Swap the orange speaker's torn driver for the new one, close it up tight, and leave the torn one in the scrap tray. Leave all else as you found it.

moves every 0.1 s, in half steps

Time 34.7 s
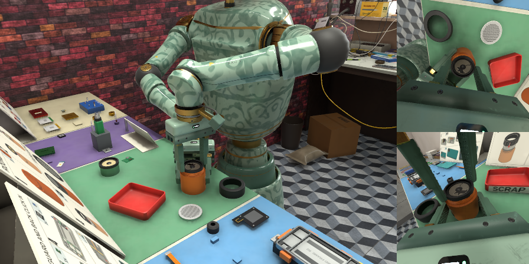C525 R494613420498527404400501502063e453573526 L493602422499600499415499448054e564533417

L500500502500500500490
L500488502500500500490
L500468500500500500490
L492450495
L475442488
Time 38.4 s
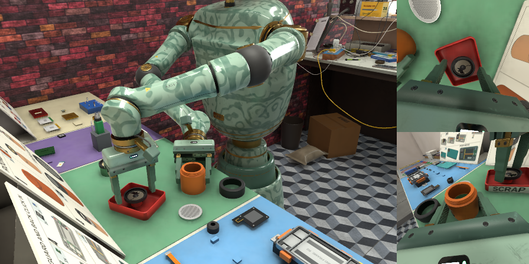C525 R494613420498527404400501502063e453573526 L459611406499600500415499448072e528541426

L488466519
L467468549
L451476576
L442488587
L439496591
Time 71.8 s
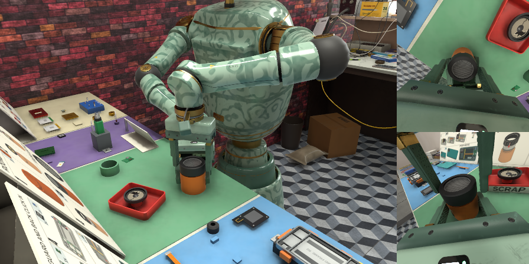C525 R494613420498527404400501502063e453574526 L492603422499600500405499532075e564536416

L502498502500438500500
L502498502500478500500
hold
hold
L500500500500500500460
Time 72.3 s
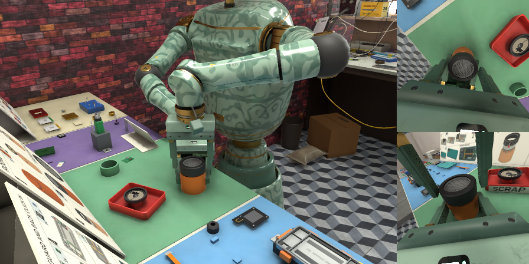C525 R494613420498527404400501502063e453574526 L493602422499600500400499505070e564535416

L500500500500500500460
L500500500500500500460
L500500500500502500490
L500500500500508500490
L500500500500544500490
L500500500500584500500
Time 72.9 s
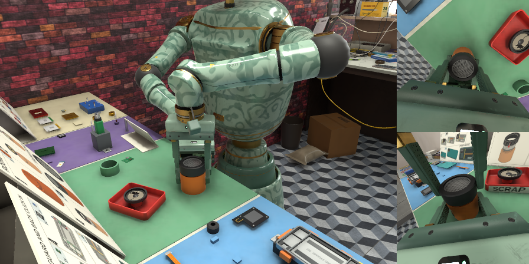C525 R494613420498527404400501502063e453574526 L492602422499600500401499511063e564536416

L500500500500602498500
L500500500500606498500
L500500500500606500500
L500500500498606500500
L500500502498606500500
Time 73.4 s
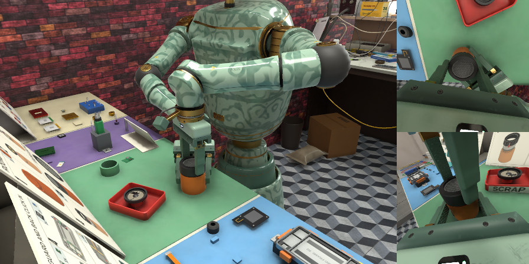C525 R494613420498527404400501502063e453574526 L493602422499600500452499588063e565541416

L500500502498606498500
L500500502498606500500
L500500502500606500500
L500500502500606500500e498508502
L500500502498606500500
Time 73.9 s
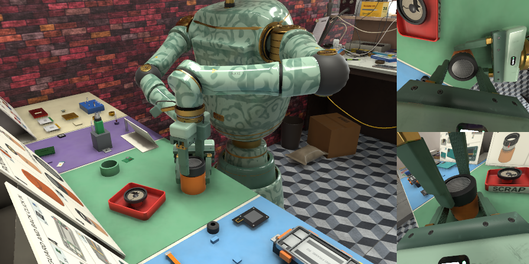C525 R494613420498527404400501502063e453573526 L493602422499600500556500583063e565544416

L500500502498606500500
L500500502500606500500
L500500502500606500500
L500500502500606500500
L500500502500606500500
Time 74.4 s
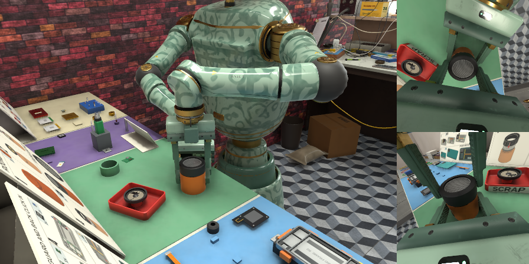C525 R494613420498527404400501502063e453573526 L492603422499600500600501497063e565549416

L500500502500606500500
L502500502500606500500
L502500502500606500500
L502500502500606500500
L502500502500606500500
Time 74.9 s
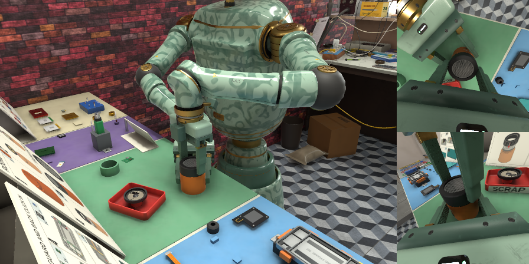C525 R494613420498527404400501502063e453573526 L492603422499600500552500414063e565553417

L502500502500604498500
L502500502500596498500
L502500502500576500500
L502500502500556500500
L502500502500532500500
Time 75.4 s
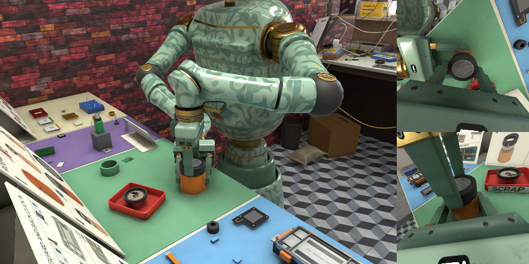C525 R494613420497527404400501503063e453573526 L492603422499600500477499403063e565557417

hold
hold
R502500500500496500525 L500500502500504498527
hold
hold
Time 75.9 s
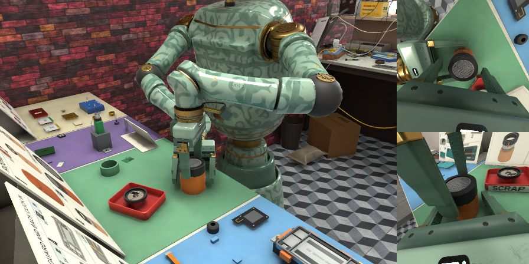C525 R494613420498527404400501503088e453573526 L492603422500600500472500404090e564557417

hold
R502496502 L502496500
R501492514 L502484500
R501486530 L500464500
R500480546 L498434502
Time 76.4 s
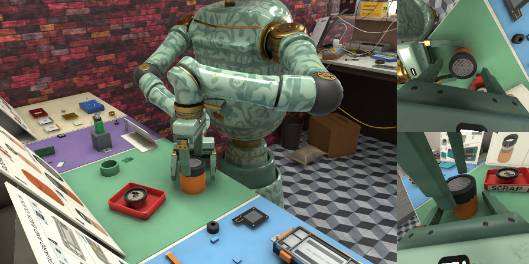C525 R494612423498527404400501502088e451573528 L492599422500600500472500404090e564555417

R501476556 L500414502
R502474560 L500418500
R502474560 L500438500
R501476556e466494523 L500466500500500500500
R501478550
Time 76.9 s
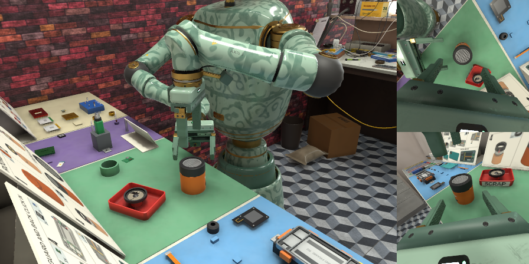C525 R494605439499527404400501502088e440572535 L492582422499600499471499404090e563545416

R501488530
R501494510
hold
hold
hold
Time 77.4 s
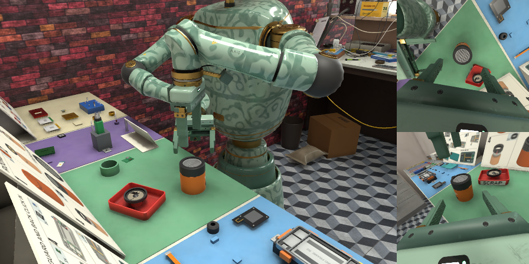C525 R494603442498527404400501502088e438572537 L492582422499600500471499404090e563545416

hold
hold
hold
hold
hold
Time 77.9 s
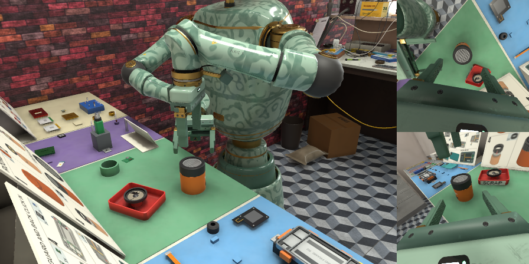C525 R494603442498527404400501502088e438572537 L492582422499600500471499404090e563545416

done
